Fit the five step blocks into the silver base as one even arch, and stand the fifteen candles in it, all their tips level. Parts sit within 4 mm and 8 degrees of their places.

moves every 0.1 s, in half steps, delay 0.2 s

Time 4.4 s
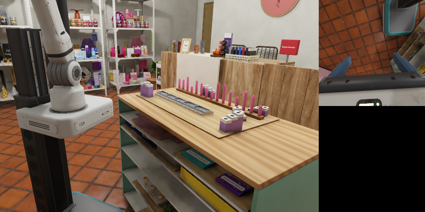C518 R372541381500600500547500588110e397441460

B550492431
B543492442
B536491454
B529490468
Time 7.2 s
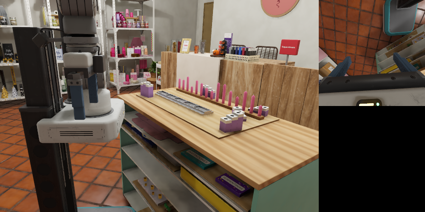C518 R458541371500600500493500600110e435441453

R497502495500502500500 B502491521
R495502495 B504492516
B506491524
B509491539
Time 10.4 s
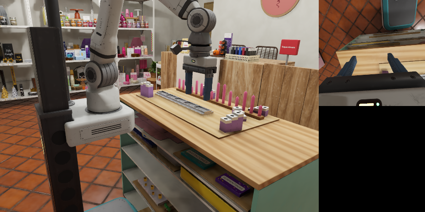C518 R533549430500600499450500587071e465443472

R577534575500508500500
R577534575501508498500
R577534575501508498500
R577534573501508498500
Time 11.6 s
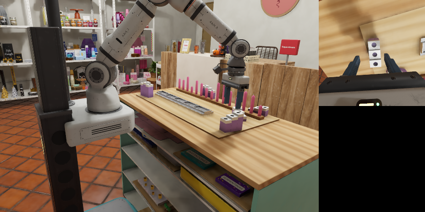C518 R576570471500600500464500593062e498459481

R500500500
hold
hold
hold
hold
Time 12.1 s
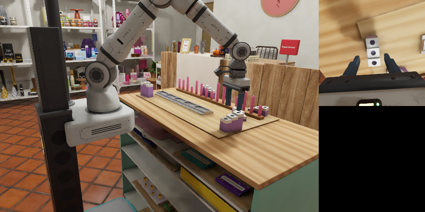C518 R577572472500600500464500593062e500461481

R501498498
hold
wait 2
R500518506
R503540511
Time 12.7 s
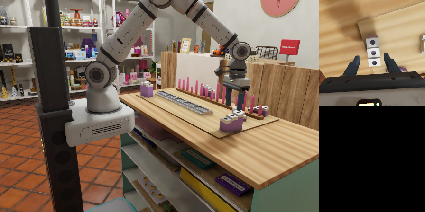C518 R577571472500600500464500593062e500461481

R503564511
R501574504498498501500
R498568499
R500550500
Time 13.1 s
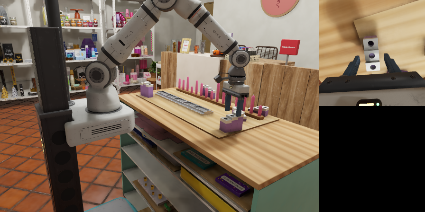C518 R577581474500600500464500593062e504464482

R500526500
hold
hold
hold
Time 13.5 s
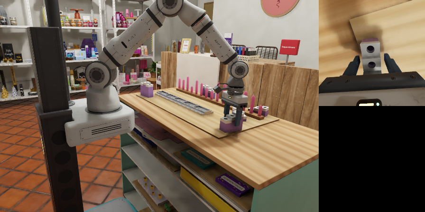C518 R577590474500600499463501593062e509469481

R501500498500500500460
R500500500500500500460
R500500500500502500460
hold
R500500500500500500460
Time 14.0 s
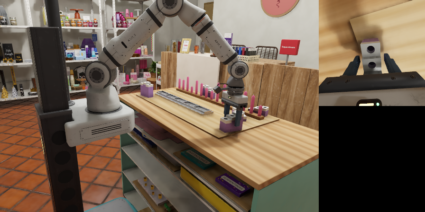C518 R577590474500600499464501593053e509469481

R500500500500498500460
R500500500500500500490
R500500500500500500490
R500496500500500500490
R500490500
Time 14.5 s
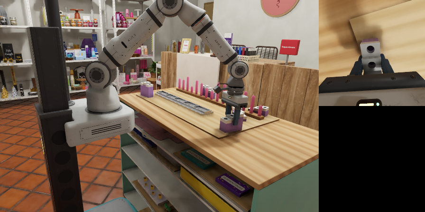C518 R577590474500600499464501593040e509469481

R496474505500504500500
R491454516501510498500
R479446540501518498500
R464454569500526500500
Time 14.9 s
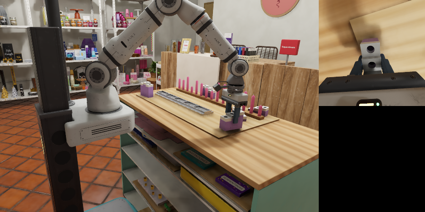C518 R577585475500600499467501594040e506466482

R453472593499530502500
R451486601500532500500
R449494602502534501500
R449496602502534501500
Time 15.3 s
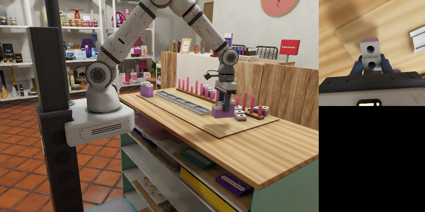C518 R568578492500600499486501599040e498459491

R449496602500534500500
R451496603500534500500
R449496602502534501500
R449496600502532501500
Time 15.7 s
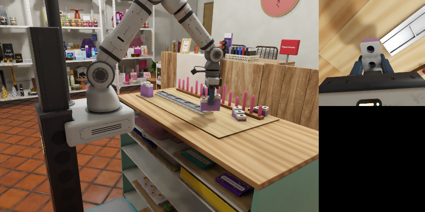C518 R559578510501600499508501600040e493456498

R449496600500532500500
R449496602500534500500
R449496602502534501500
R449496602502534501500
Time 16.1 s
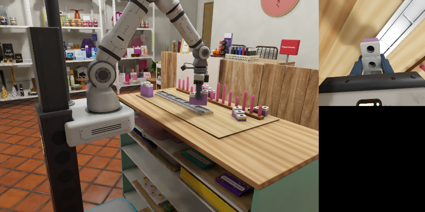C518 R548577534501600499534501594040e486453509

R449496600502534501500
R449496602500534500500
R449496602500534500500
R451496603502534501500
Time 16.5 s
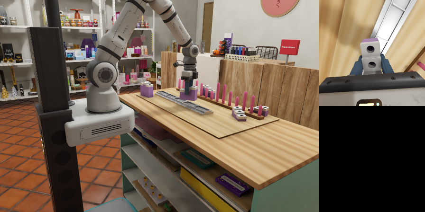C518 R537577554500600499555501583040e481453519

R449498600502534501500
R449498600500532500500
R449500600500532500500
R452506597502532501500
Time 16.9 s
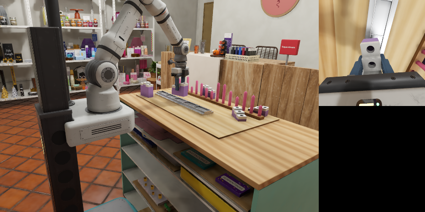C518 R527576575501600499573500568040e477455528

R460518578502528501500
R473528551502518501500
R487528525500510500500
R495514509
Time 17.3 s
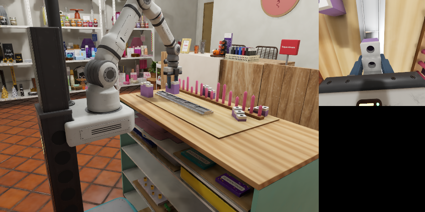C518 R519579591500600499584500554040e475458536

R499502502
hold
hold
hold
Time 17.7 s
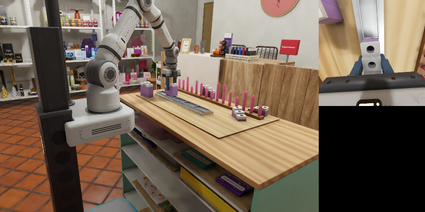C518 R518582593500600499586500552040e476461539

hold
R502504499
R504508499
R504510499
R502510501
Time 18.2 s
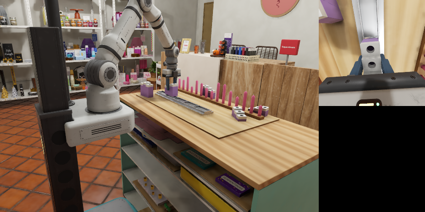C518 R518582593500600499586500552040e476461539

R500510500
R498512499
R498514499
R498516499
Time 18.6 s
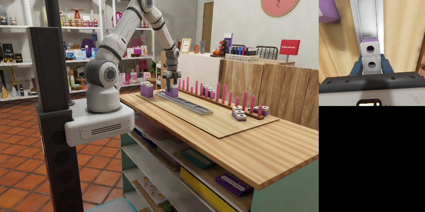C518 R519584593501600500586500552040e477462540

R499510502
hold
hold
R499500502
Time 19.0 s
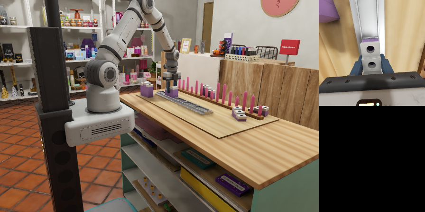C518 R519587592501600500586500552040e478463541

hold
hold
hold
R500498500
hold
hold
hold
hold
R500500500500500500522
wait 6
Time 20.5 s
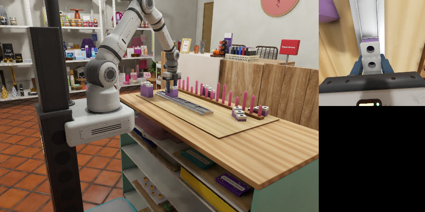C518 R519586592500600499586500552040e478463541

hold
hold
hold
R500488500
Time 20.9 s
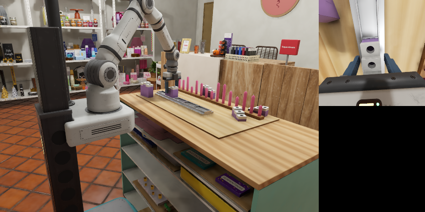C518 R519587593500600499586500552062e478463541

R500470500
R500442500
R498418501500496500500
R481412507500494500500
R453426518500492500500
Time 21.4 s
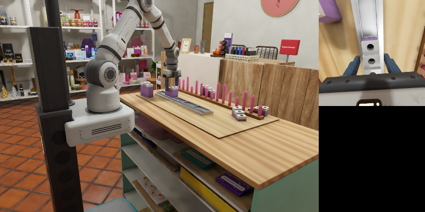C518 R519581593500600499586500552062e476460539

R429452530500492500500
R413480538500492500500
R406500540500494500500
R401508541500494500500
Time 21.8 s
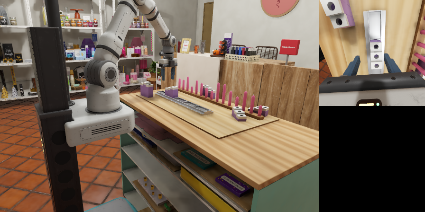C518 R511566596501600499583500556062e467454534

R403510542500492500500
R408514539499492502500
R424518533499494502500
R445522524501496502500
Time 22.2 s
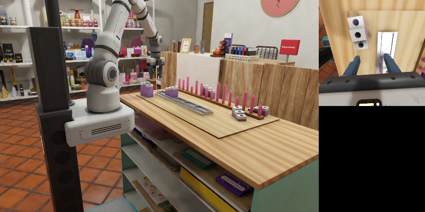C518 R491567605501600499580499560062e459453537

R467518514
R486510504
R498502501500500500500
hold
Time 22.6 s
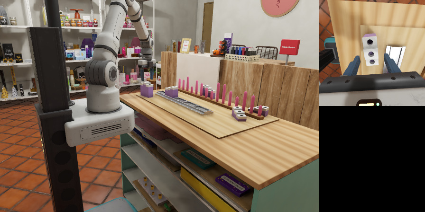C518 R479571610501600500578500563062e455455541

R500498500
R500512500
R501534498500498500500
R501552498
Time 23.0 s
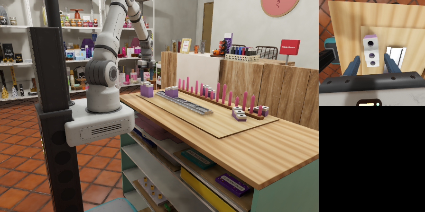C518 R479571610501600500578500563062e455455542

R500554500
R500540500
R500520500
hold
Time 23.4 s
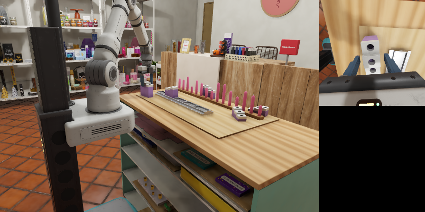C518 R479581610500600499577500563062e457459547

hold
R501500498500500500460
R501500498500500500460
R500498500500500500460
R500498500500500500460
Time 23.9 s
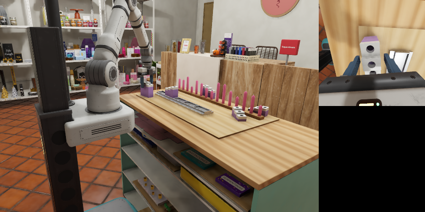C518 R479582610500600499577500563054e457459547

R498500499500500500460
hold
R498498499
R500494500
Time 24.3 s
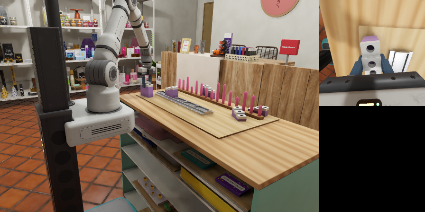C518 R479582610501600500577500563040e457459547

R502484501
R510464494
R521446483500502500500
R542434468502504501500
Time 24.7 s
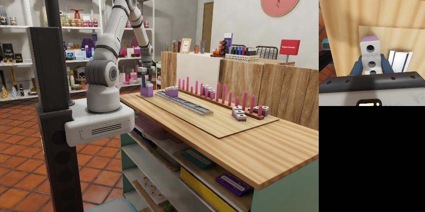C518 R479581610500600499577500563040e456459547

R560432455500504500500
R571436447500506500500
R575440446500506500500
R575444446500506500500
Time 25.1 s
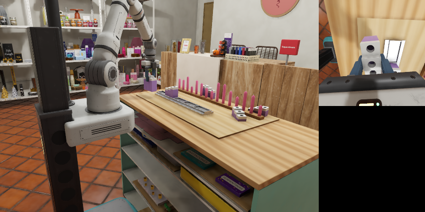C518 R487569604500600500579500562040e458453538

R576444444
R576444444499504498500
R576444444501506498500
R576444444500506500500
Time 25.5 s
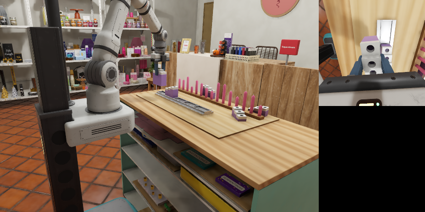C518 R504556591500600500581500559040e461448525

R578444445500506500500
R578448445498506499500
R576458444498506499500
R561502453500506500500
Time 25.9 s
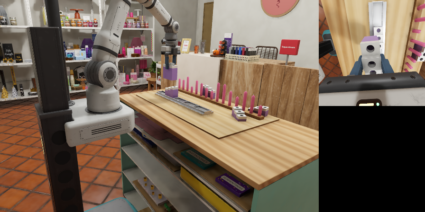C518 R518546581500600500583500555040e463446519

R545552467
R523590484498502499500
R507604496498502499500
R498604499
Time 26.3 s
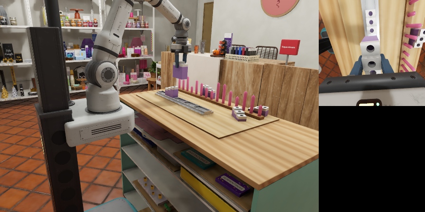C518 R531549571500600500585500552040e470448518

R498598499
R500580500
R500558500
R500528500
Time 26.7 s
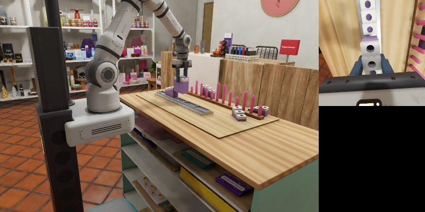C518 R532567571500600499586500551040e476452523

hold
hold
hold
R498500499
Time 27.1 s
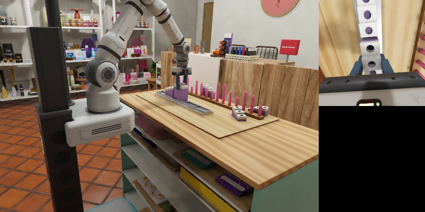C518 R532575571500600499586500551040e479455526

R498502501
R498504501
R498508501
R498510499
R500510500
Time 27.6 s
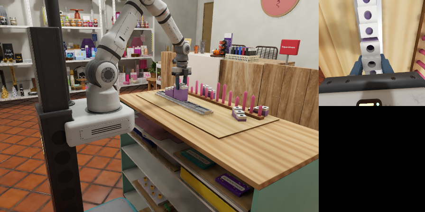C518 R531576571500600499586500551040e479456527

R500510500
R500512500
R500508500
hold
